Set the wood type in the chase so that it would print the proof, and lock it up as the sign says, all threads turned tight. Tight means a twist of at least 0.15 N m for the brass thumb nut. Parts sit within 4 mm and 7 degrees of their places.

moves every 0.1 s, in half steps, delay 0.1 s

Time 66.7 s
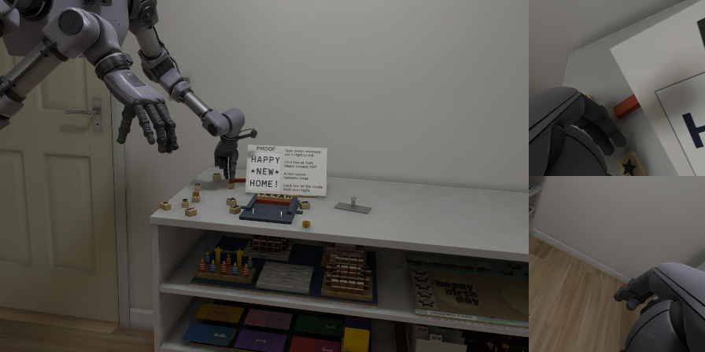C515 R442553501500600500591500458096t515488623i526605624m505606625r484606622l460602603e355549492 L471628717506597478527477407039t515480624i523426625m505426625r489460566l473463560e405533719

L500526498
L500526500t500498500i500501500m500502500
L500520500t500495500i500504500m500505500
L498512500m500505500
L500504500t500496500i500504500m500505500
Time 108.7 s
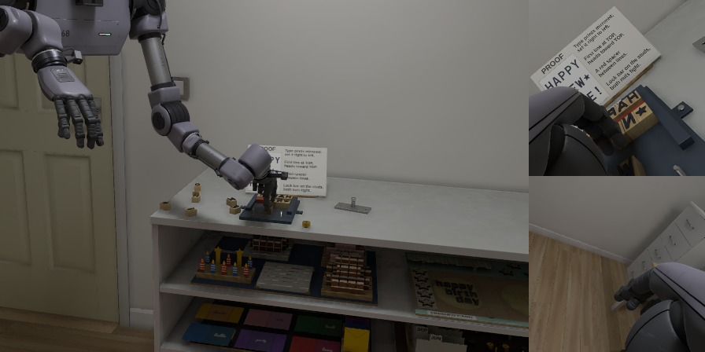C515 R407553507500600500577500436096t515488623i526605624m505606625r484606622l460602603e320549521 L505628644504597522481522404039t515480625i523426625m505426625r489460566l473463559e429566646

L500512500m500505500
Lt500495500i500505500m500505500
L500502500t500500499i500501500m500506500
Lt500496499i500501500m500502499
Lt501491498i500503499m500503498r500500498l500499498
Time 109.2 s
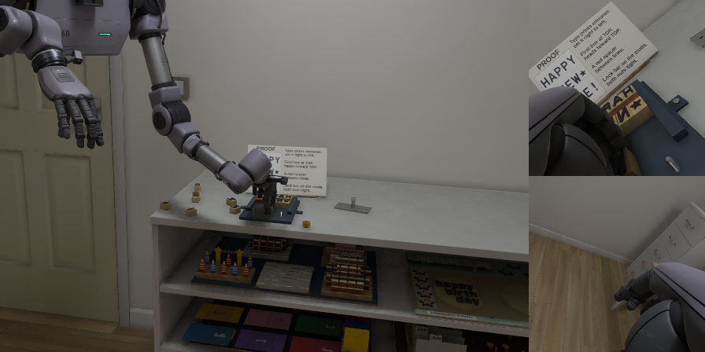C515 R407553507500600500577500436096t515488623i526605624m505606625r484606622l460602603e320549521 L505631644504597522481522404029t515475625i522431626m505431626r489460566l473463559e430565645

L498500501t501489498r500500497l500500497
L488492507i500504499r500500497
L475484514m500504499r500500497l500500498
L462470530500498500500t500492498r500500497l500500498
L462460545r500500497l500500498
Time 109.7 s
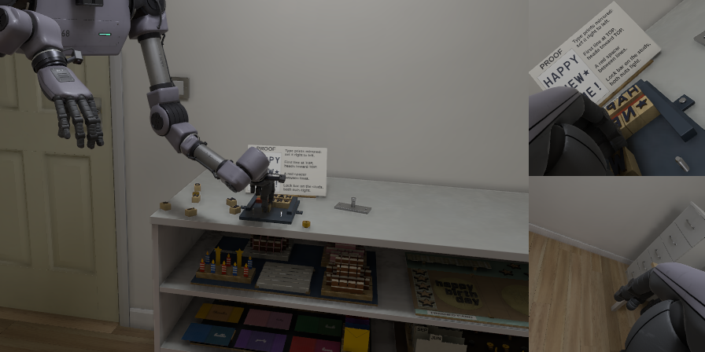C515 R407553507500600500577500436096t515488623i526605624m505606625r484606622l460602603e320549521 L502630645504598522481522404027t515473624i522431625m505431625r489460562l473463556e427566647

L481472561
L507494562t501492498r500499497l500499498
L520510552
L521518533
L513514516r500499499l500499498
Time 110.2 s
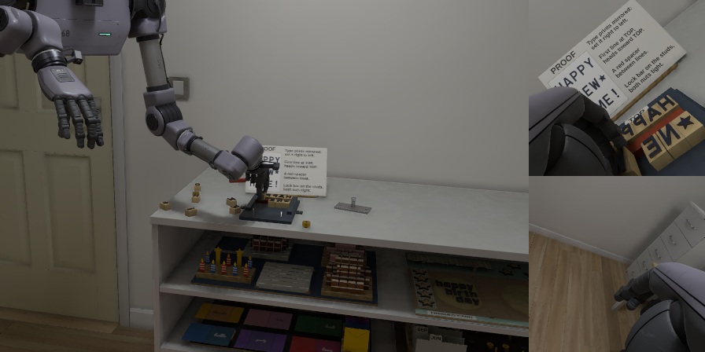C515 R407553507500600500577500436096t515488623i526605624m505606625r484606622l460602603e320549521 L500625658504598522482522404027t515473624i522431625m505431625r488459557l473462553e422568660

hold
L500502500
hold
hold
L499504498499500503500
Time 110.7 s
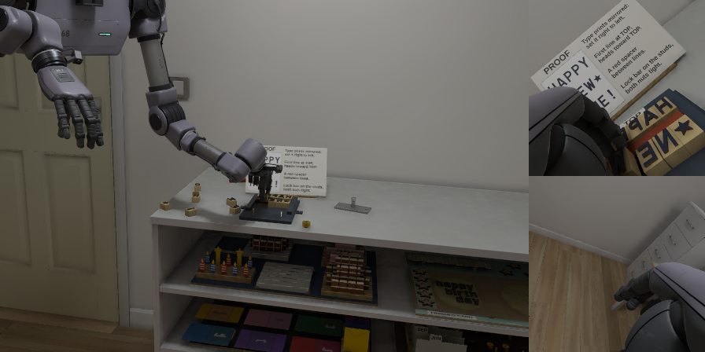C515 R407553507500600500577500436096t515488623i526605624m505606625r484606622l460602603e320549521 L501627660504598522482522404027t515473624i522431625m505431625r488458556l472461551e423568661

L497510499498500505500
L500514500497500503500
L503516501
L503512503
L503508503
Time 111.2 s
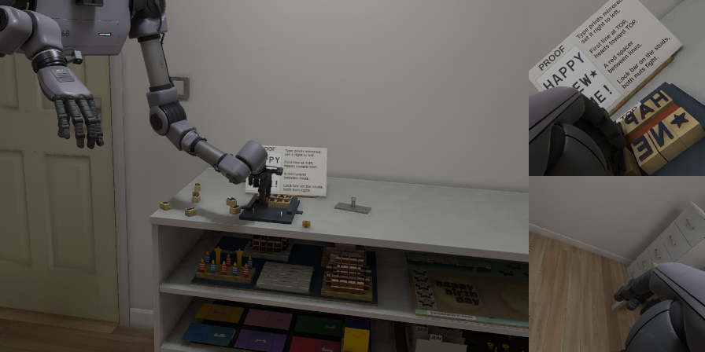C515 R407553507500600500577500436096t515488623i526605624m505606625r484606622l460602603e320549521 L501630660502598520481520404027t515473624i522431625m505431625r488458556l472461551e424568661

L508504503
L508502503t501494499i500503499m500503499r500499499l500499500
L505502502t500498500i500501500m500501500r500499500
Lt499500500i500499500m500499500r500501500l500501500
L500504500t500500499r500501501l500501500
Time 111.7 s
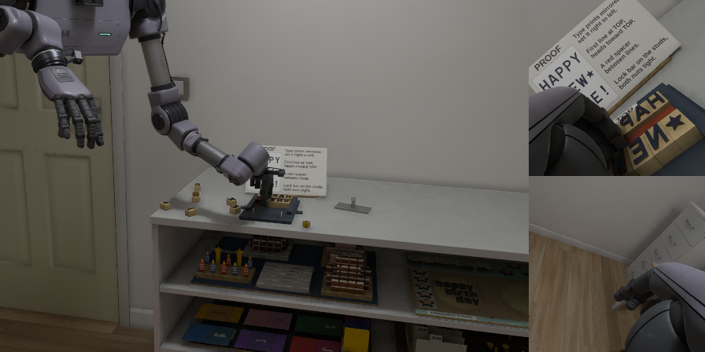C515 R407553507500600500577500436096t515488623i526605624m505606625r484606622l460602603e320549521 L502631661502598520481520404028t515474624i522431625m505432625r488457556l472460551e426568661

Lt500500499i500498500m500498500
Lt500501500
Lt500502500i500497500m500497500
Li500496500
L498502501i500496501m500497501
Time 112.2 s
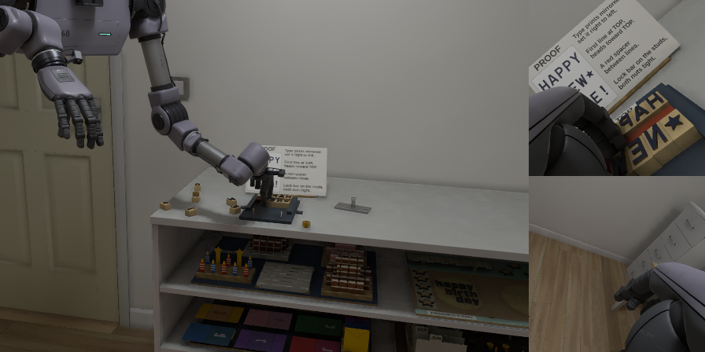C515 R407553507500600500577500436096t515488623i526605624m505606625r484606622l460602603e320549521 L503631661502598520481521404032t514476624i523430625m505430625r488458557l473461551e426567661

hold
Lm500498501
hold
L498500501
L498498501
L499488498i500501499
L500478496i500502499m500501500l500500501
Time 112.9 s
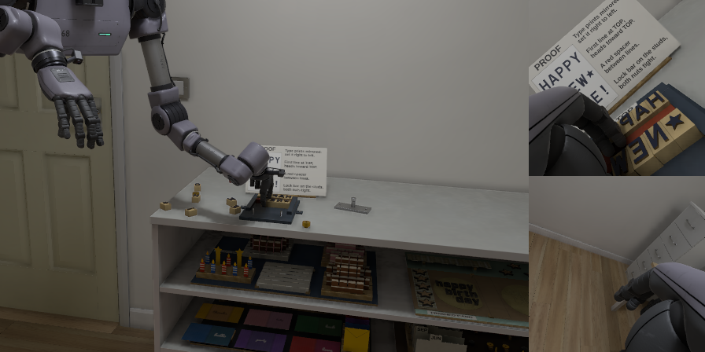C515 R407553507500600500577500436096t515488623i526605624m505606625r484606622l460602603e320549521 L502631661502598520481520404036t515477624i523426626m505427625r488458557l473461551e425568661

L500470496i500502500r500501504l500501504
L500470500t500503501i500499501m500499500r500502506l500501505
L502468499r500502506l500501505
L502470499r500501505l500500504
L500482500r500500503l500500503
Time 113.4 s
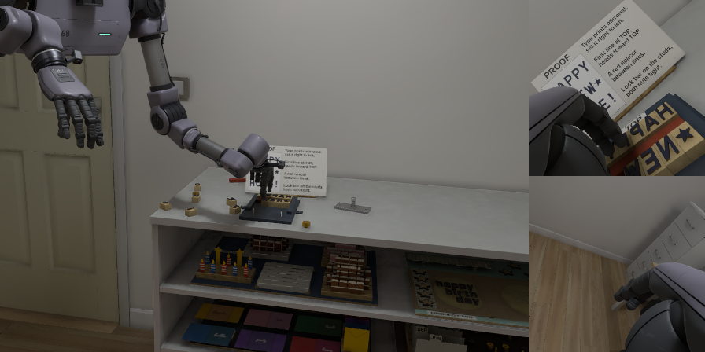C515 R407553507500600500577500436096t515488623i526605624m505606625r484606622l460602603e320549521 L502624660502598520481520404038t514480625i523427626m505426626r489460563l473462556e425568662

hold
L500500500
Lr500500501
hold
hold
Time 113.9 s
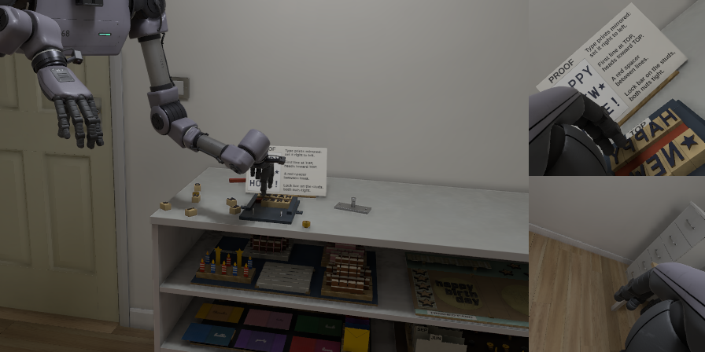C515 R407553507500600500577500436096t515488623i526605624m505606625r484606622l460602603e320549521 L502621660502598520481520404039t514480625i523426626m505426626r489460566l473462559e425568663

B500499505
B502496518
B504491536
B506487552
B507485561
B507485562
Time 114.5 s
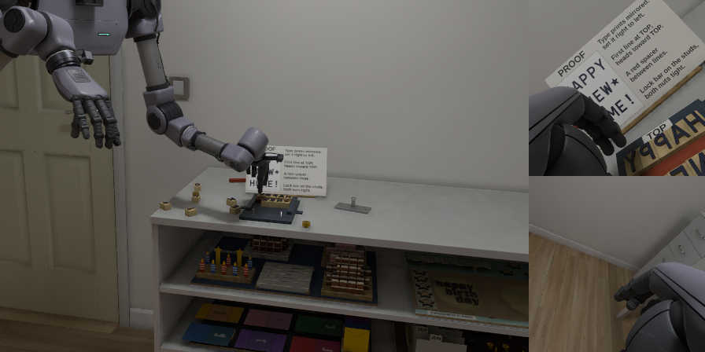C515 R417553508500600500582500443096t515488623i526605624m505606625r484606622l460602603e329550514 L498621669500598520490520403039t514480625i523426626m505426626r489460566l473462559e420568665

L500500500 B506487554
B504490540
B502495521
hold
hold
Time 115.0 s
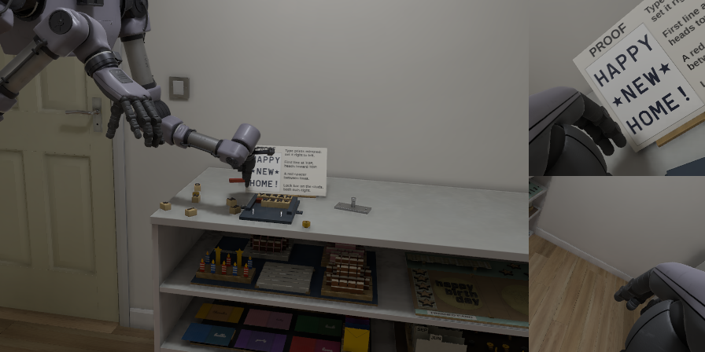C515 R434553512500600500591500458096t515488623i526605624m505606625r484606622l460602603e346550504 L486621685497598520507520402039t514480625i523426626m505426626r489460566l473462559e410568667

hold
hold
hold
L500488500496500498500
L500476502490500499500
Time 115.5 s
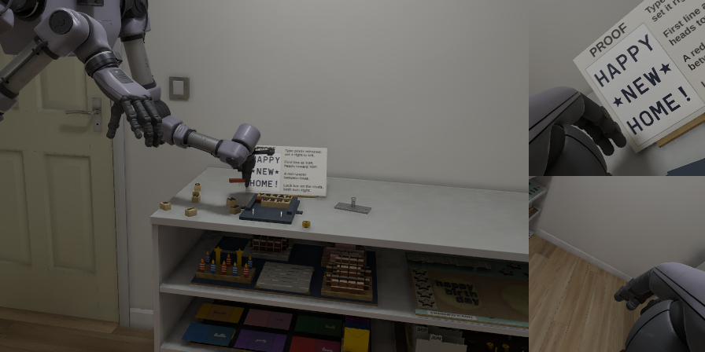C515 R434553512500600500591500458096t515488623i526605624m505606625r484606622l460602603e346549504 L486621685497598520506520402039t514480625i523426626m505426626r489460566l473462559e411568667

L499470506480500498500
L501472506473500495500
L500482504475500497500
L498496500484502498500
L495508491494508499500
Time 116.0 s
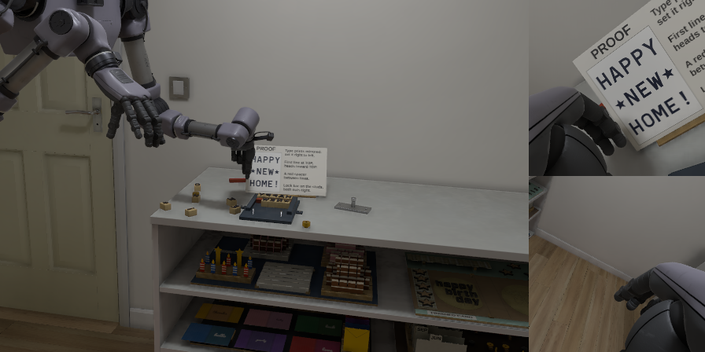C515 R434553512500600500591500458096t515488623i526605624m505606625r484606622l460602603e346549504 L487615685500600502507502400039t514480625i523426626m505426626r489460566l473462559e408567676

L490516481500516500500
L480512462502532502500
L470504449504550500500
L459502436506562497500
L452502431506570497500
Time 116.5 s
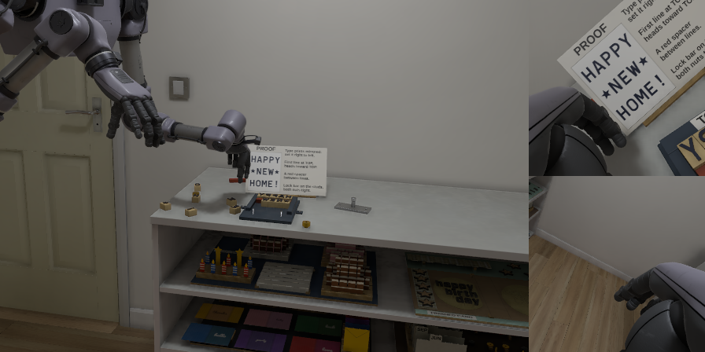C515 R434553512500600500591500458096t515488623i526605624m505606625r484606622l460602603e346550504 L482617676500600502478502403039t514480625i523426626m505426626r489460566l473462559e399568673

L446502436506574497500
L443500442506576495500
L440500448505574493500
L438500451503574494500
L433502457501576494500
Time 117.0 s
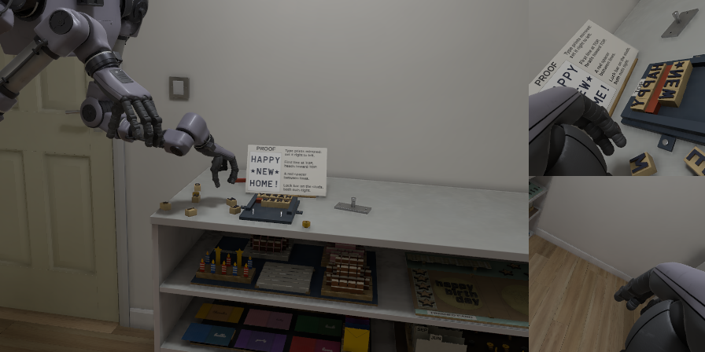C515 R434553512500600500591500458096t515488623i526605624m505606625r484606622l460602603e346550504 L467617660507600506422509438039t514480625i523426626m505426626r489460566l473462559e370566665

L434502465501574494500
L428500472499576492500
L425502476499576492500
L422506485497576494500
L420512489497576494500
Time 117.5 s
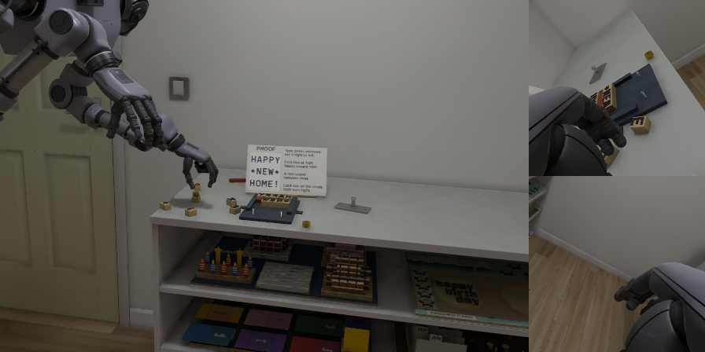C515 R434553512500600500591500458096t515488623i526605624m505606625r484606622l460602603e346549504 L449618652515599501401515501039t514480625i523426626m505426626r489460566l473462559e344553669

L421518497495572492500
L420526501495570492500
L426530504495564494500
L430532506496560496500
L447526508496546498500
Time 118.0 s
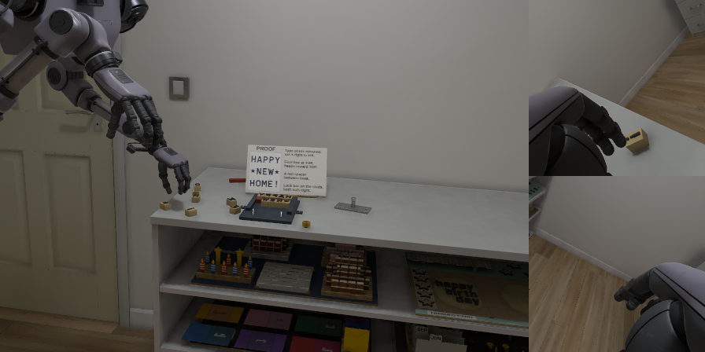C515 R434553512500600500591500458096t515488623i526605624m505606625r484606622l460602603e346549504 L429624651518598489421521557039t514480625i523426626m505426626r489460566l473462559e336540688

L465518508496530500500
L480510502496516502500
hold
hold
hold
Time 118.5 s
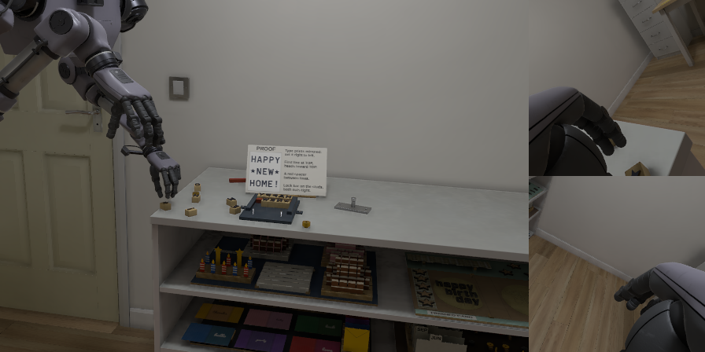C515 R434553512500600500591500458096t515488623i526605624m505606625r484606622l460602603e346549504 L423627652516597484433523571039t514480625i523426626m505426626r489460566l473462559e340536702

L502504500
L502510500
L502516500
L502524500
L502528500
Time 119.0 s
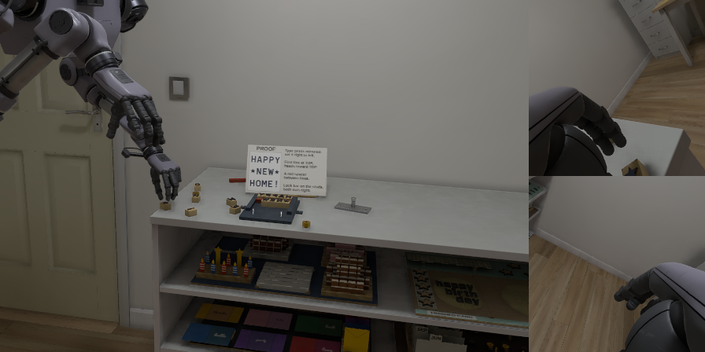C515 R434553512500600500591500458096t515488623i526605624m505606625r484606622l460602603e346549504 L423629652515597484433523571039t514480625i523426626m505426626r489460566l473462559e341537701

L500526500t501496500i500504500m500502500
L500520500t501493500i499507500m500506500
L500512500i499507500
L500506500t500494500i499507500m500506500
Lt500499499i500502499m500506499
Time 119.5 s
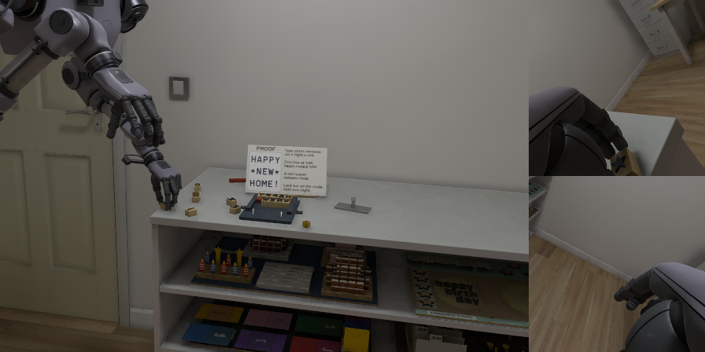C515 R434553512500600500591500458096t515488623i526605624m505606625r484606622l460602603e346549504 L423634652515597483433523571029t515475625i522432626m505431626r489460566l473462559e344540700

Lt500495499i500504499m500502499r500500499
Lt500490497i500506498m500502498r500500497l500500498
L498500500t501489498m500502499
L500490500m500503499r500500497l500500497
L500474500i499506499m500504499r500500497
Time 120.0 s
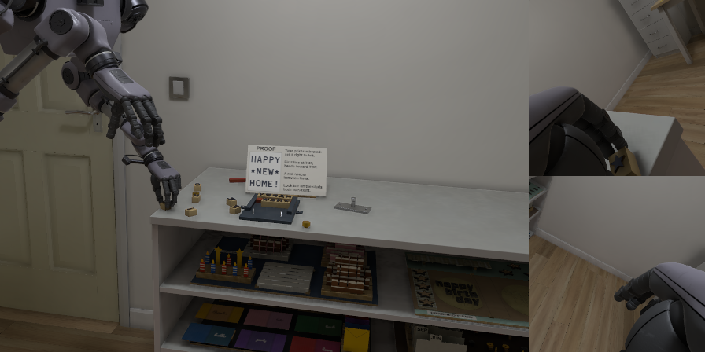C515 R434553512500600500591500458096t515488623i526605624m505606625r484606622l460602603e346550504 L423634652515597484433522571027t515474624i522433626m505432625r489460563l473462557e344540700

L500448500r500500497l500500498
L502426500
L508406503500494500500r500499497l500500498
L519394508500484500500
L536390516500466500500r500499497l500499498
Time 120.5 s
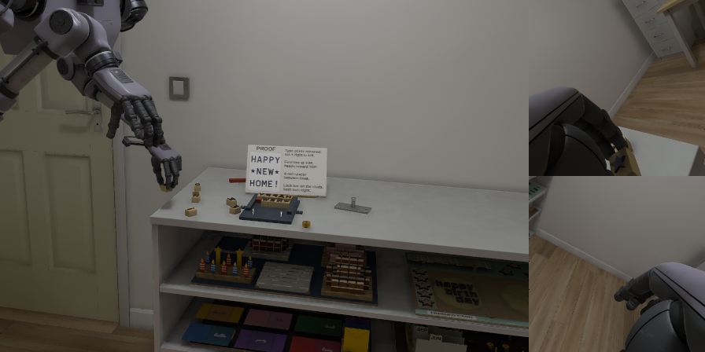C515 R434553512500600500591500458096t515488623i526605624m505606625r484606622l460602603e346549504 L424616653516598484431522569027t515475625i522433626m505432625r489459559l473462554e339533703

L555390522500450500500
L571400524500436500500
L584412527500426498500r500499499l500499498
L587438524502422498500
L589462520502422498500
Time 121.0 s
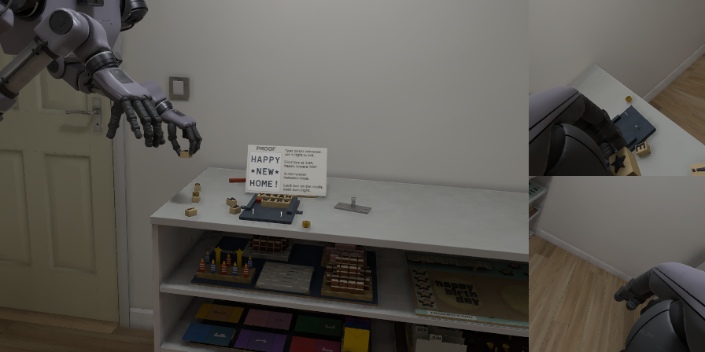C515 R434553512500600500591500458096t515488623i526605624m505606625r484606622l460602603e346549504 L441591659521598493406522526027t515475625i522433626m505432625r488458556l472461552e333531696

L586494514502422498500
L586518514502422500500
L587544508502424500500
L593564504502422500500
L593584500502422500500
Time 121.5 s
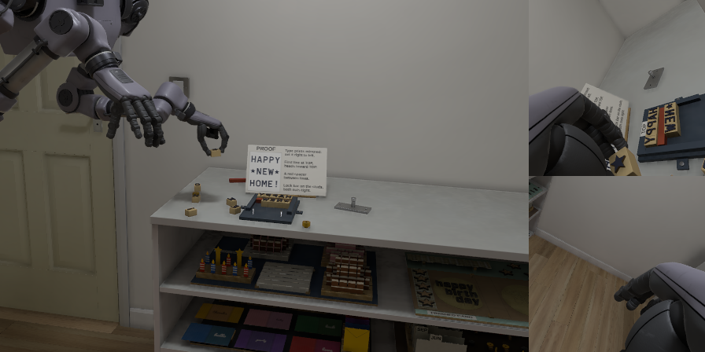C515 R434553512500600500591500458096t515488623i526605624m505606625r484606622l460602603e346550504 L463594664520598509411522460027t515475625i522433626m505432625r488458556l472460551e349556671

L592592498502424500500
L592596494502424500500
L593594490500424500500
L585584488500432500500
L571570490500442500500
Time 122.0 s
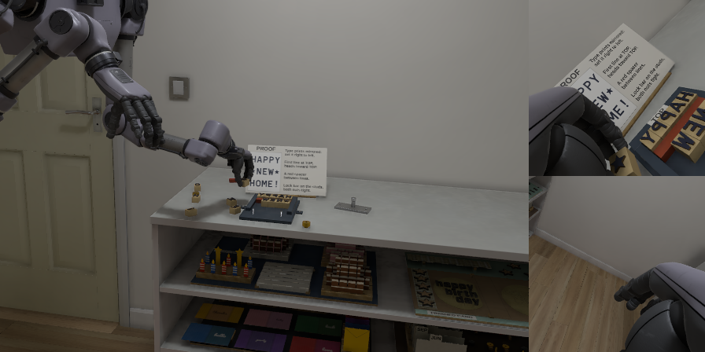C515 R434553512500600500591499458096t515488623i526605624m505606625r484606622l460602603e346550504 L487618663510597520457522413027t515475625i522433626m505432625r488458556l472460551e389569657

L549550492500458502500
L532532494500474502500
L512516497500488500500
L504506500500496500500
hold
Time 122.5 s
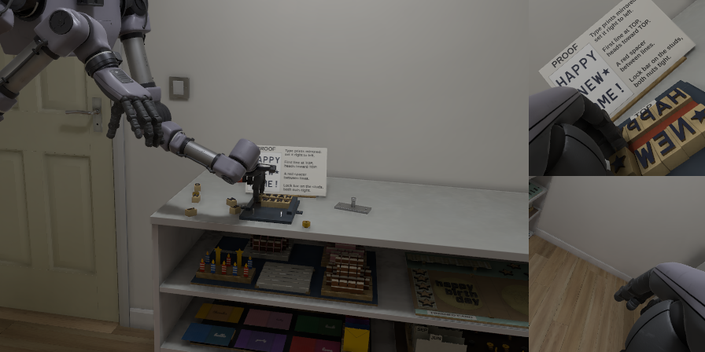C515 R434553512500600500591500458096t515488623i526605624m505606625r484606622l460602603e346550504 L496628661504597522483523404027t515475625i522433626m505432625r488458556l472460551e414567649

L500500500
hold
hold
L502500500496498500500
L504502500492496499500
L504504502
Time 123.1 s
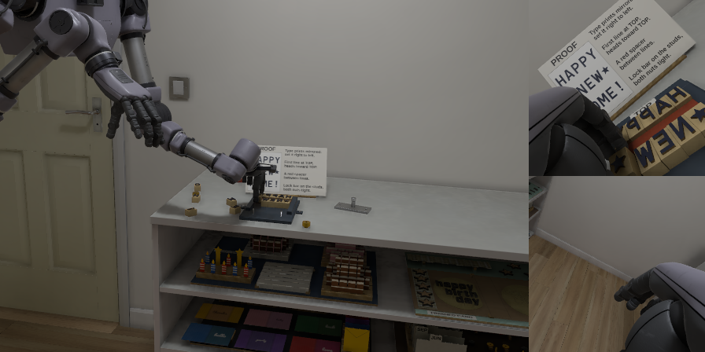C515 R434553512500600500591500458096t515488623i526605624m505606625r484606622l460602603e346549504 L496628661503598521484521404027t515475625i522433626m505432625r488458556l472460551e414567649

L502508502
L500512502
L500512504
L501508506
L501504506t501493499i500505499m500502500r500499500
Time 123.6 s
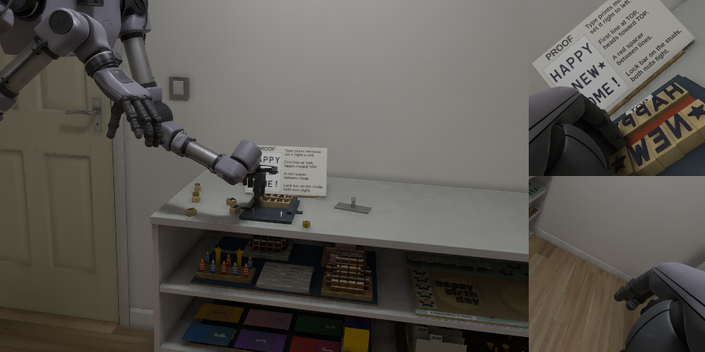C515 R434553512500600500591500458096t515488623i526605624m505606625r484606622l460602603e346549504 L497630662504598519485519403027t515475625i522433626m505432625r488458556l472460551e415566650

L500502502t500498500i500502500m500501500
L500502500t500501500i500499500m500499500r500501500
Lr500501500
Li500498500m500499500
L500502500t500500499i500498500m500498500
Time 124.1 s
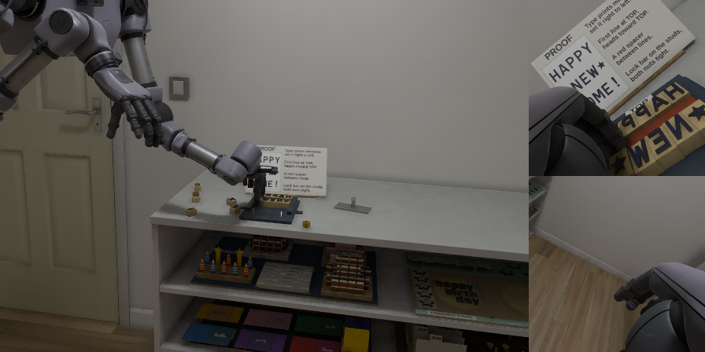C515 R434553512500600500591500458096t515488623i526605624m505606625r484606622l460602603e346549504 L497631662504598519485519403030t515477625i522433626m505431625r488458556l472460551e415566650

Lt500503500i500496500m500497500
Lt500504500i501494500m500495500
Lm500497500
Lt500501500i500496500m500498500
Li500501500
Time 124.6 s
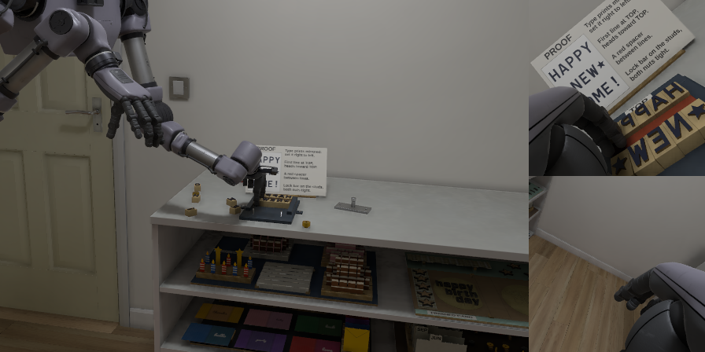C515 R434553512500600500591500458096t515488623i526605624m505606625r484606622l460602603e346549504 L497631662504598519485519403038t515480625i523427626m505427625r488458556l472460551e415566650

Li500501500
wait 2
L500498498
L500496496
L497488494i500499500m500501500r500501502l500501502
L497478494t500499500i500500499r500501505l500501504
L500474496r500500506l500501505
L500472498t500497500i500503500m500501500r500501508l500501507
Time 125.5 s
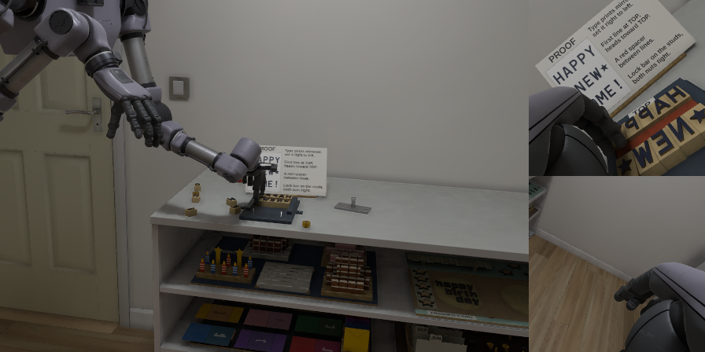C515 R434553512500600500591500458096t515488623i526605624m505606625r484606622l460602603e346549504 L497627661504598519485519403037t515480625i523427625m505427625r488459560l473461554e415567650

L500456500t500495499i500504500m500504500
L500434500t500496500m500504500
L502416500t501496500i500501500m500501500r500499500l500501500
L500406500t501500500m500501500r500499500l500501500
L500402500t500498500i500501500m500501500r500501500l500500499
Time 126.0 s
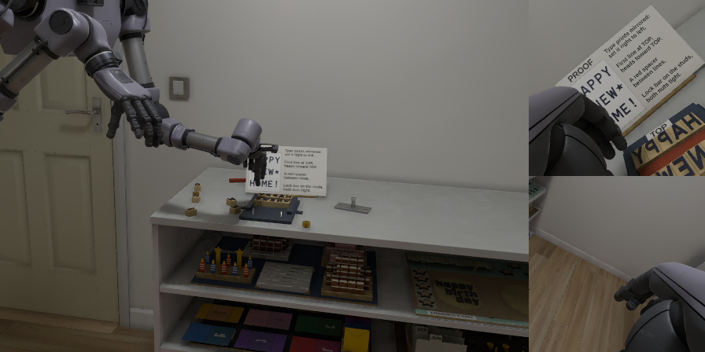C515 R434553512500600500591500458096t515488623i526605624m505606625r484606622l460602603e346549504 L497611661504598519484519403029t515474624i522431625m505431625r489460566l473463560e413567650

L500402502t500501500r500501500l500499500
L502412502
L502424500t500501500
L500446500
L500466500
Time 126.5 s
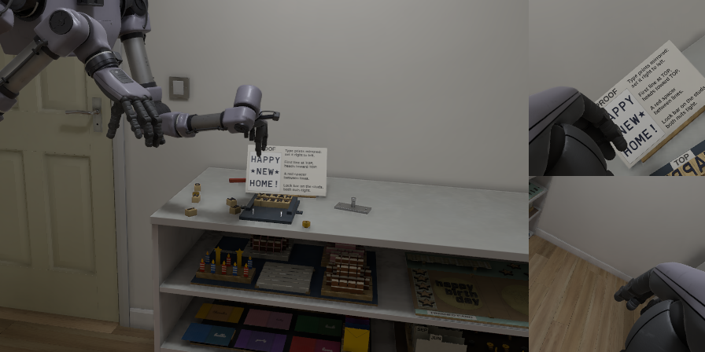C515 R434553512500600500591500458096t515488623i526605624m505606625r484606622l460602603e346549504 L497588661504598519484519403028t515475624i522432625m505432625r489460566l473462559e415566650

L500486500
L500496500
hold
hold
B498503500
B491513500
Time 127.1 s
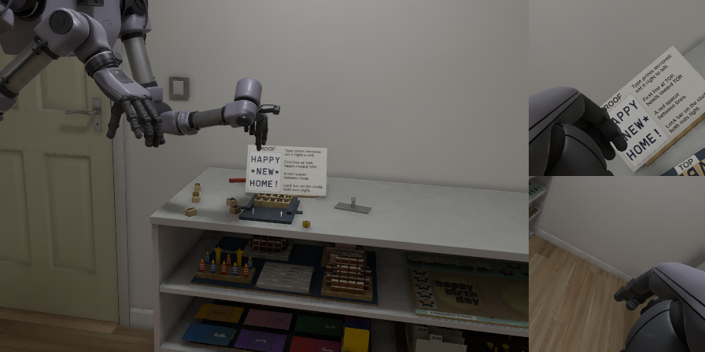C515 R434553512500600500591500458096t515488623i526605624m505606625r484606622l460602603e346549504 L497585661504598519484519403028t515475624i522432625m505432625r489460566l473462559e416566649

B482527500
B475539500
B471545500
B471544500
B475539500
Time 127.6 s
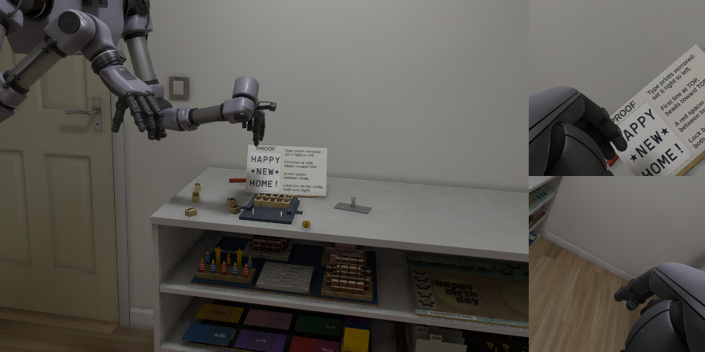C515 R431553532500600500591500458096t515488623i526605624m505606625r484606622l460602603e344549521 L494585681504598519485519403028t515475624i522432625m505432625r489460566l473462559e414566666

B483527500
B491513499
hold
hold
hold
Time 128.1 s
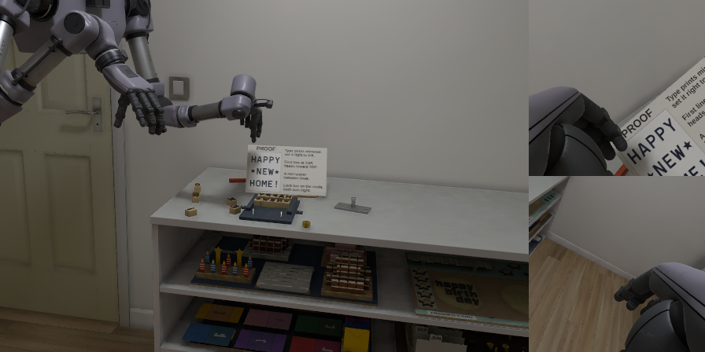C515 R429553544500600500591500458096t515488623i526605624m505606625r484606622l460602603e341550536 L492586692504598519484519403028t515475624i522432625m505432625r489460566l473462559e411566681

hold
hold
L494514501500508500500
L486534502498520500500
L470566501498538500500
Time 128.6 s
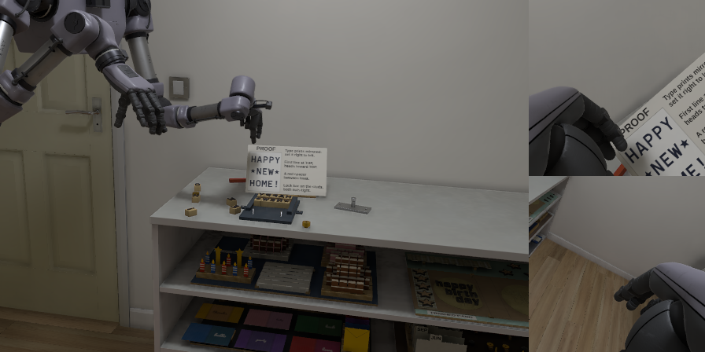C515 R429553543500600500591500458096t515488623i526605624m505606625r484606622l460602603e341549535 L492587692504598519481519404028t515475624i522432625m505432625r489460566l473462559e410566681

L458592503498554500500
L446604506496568502500
L441604509496578502500
L439578511496582502500
L441548511496582502500
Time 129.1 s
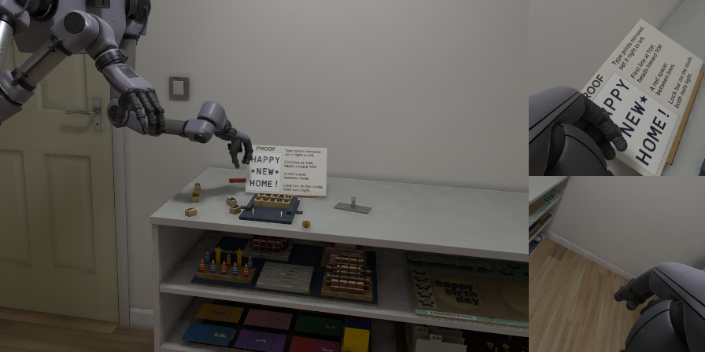C515 R429553544500600500591500458096t515488623i526605624m505606625r484606622l460602603e341549535 L479611694511599512432516428028t515475624i522432625m505432625r489460566l473462559e382569692

L441522515496584502500
L444508516496584502500
L445500516496582504500
L445498516498582504500
L446498518498582504500
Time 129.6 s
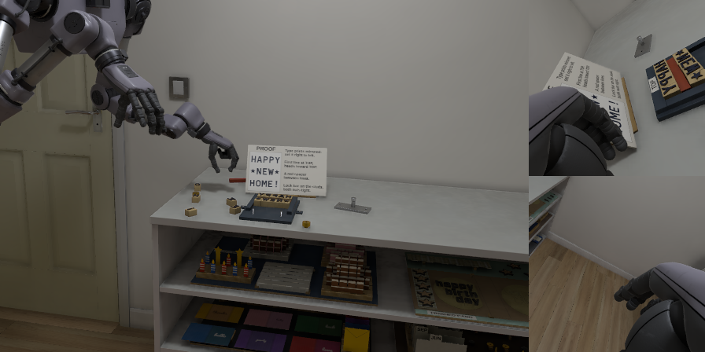C515 R429553544500600500591500458096t515488623i526605624m505606625r484606622l460602603e341549535 L465616697512599501401512494028t515475624i522432625m505432625r489460566l473462559e360559720

L446498522498584504500
L450498522500582504500
L450498522500584504500
L450500524500582504500
L451498526502582504500
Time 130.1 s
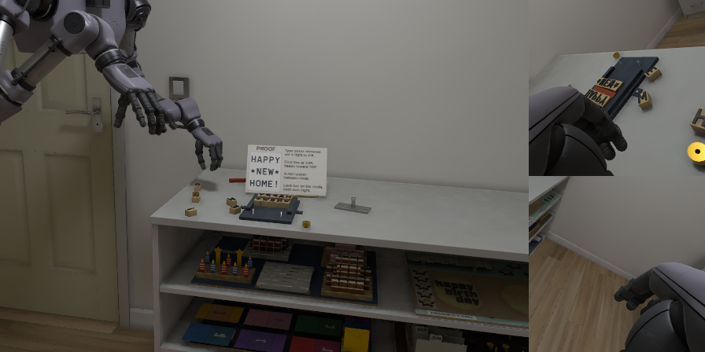C515 R429553544500600500591500458096t515488623i526605624m505606625r484606622l460602603e341549535 L450616702506600495423508564028t515475624i522432625m505432625r489460566l473462559e366536755

L453498526502580504500
L455498525502578504500
L459500527504574504500
L459500527504572504500
L459498527504574502500
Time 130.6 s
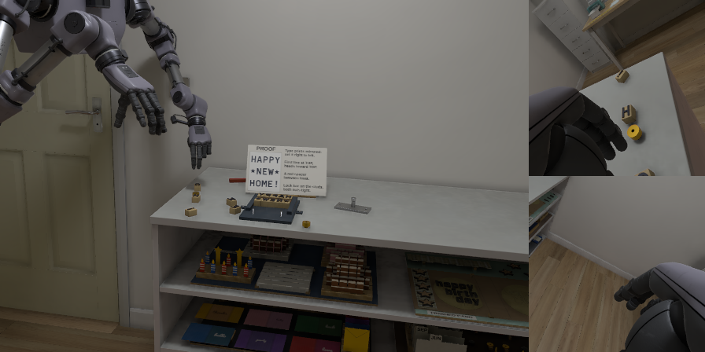C515 R429553544500600500591500458096t515488623i526605624m505606625r484606622l460602603e341549535 L438616709501600496481504598028t515475624i522432625m505432625r489460566l473462559e397508774

L457498529504578502500
L455498529504578502500
L459498529502572502500
L467498528502560500500
L478498519502540500500
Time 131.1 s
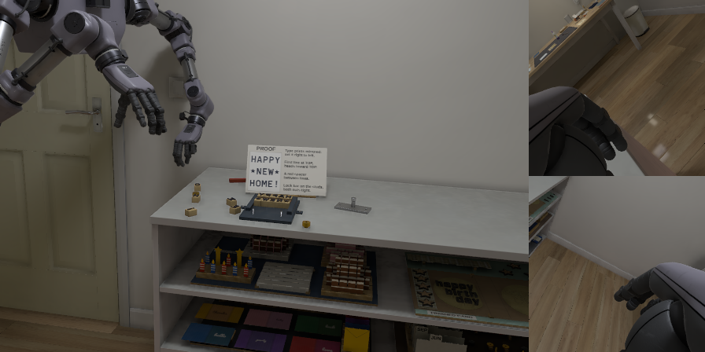C515 R429553544500600500591500458096t515488623i526605624m505606625r484606622l460602603e341549535 L427616716500600499545501589028t515475624i522432625m505432625r489460566l473462559e412500773

L493504513502522502500
L513518511502504502500
L534530514502488500500
L557532522500476500500
L580526529500466500500
